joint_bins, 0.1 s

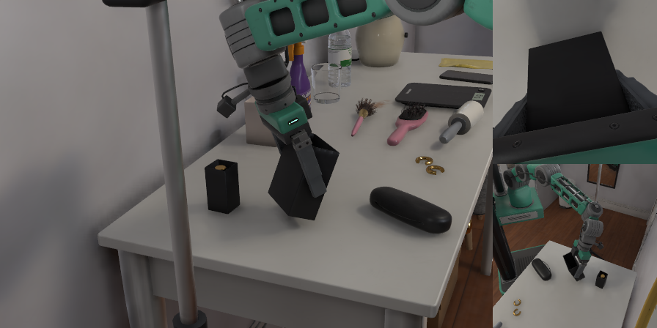R joints 61 55 12 48 45 68 -102, 229 -565 79, -31 0 -95, -1 -100 0, 100. Torso joints 499. Camera 642 393 547, -28 -88 -39, -94 33 -5

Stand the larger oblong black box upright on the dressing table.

122 153 104 122 159 126 96 224 128
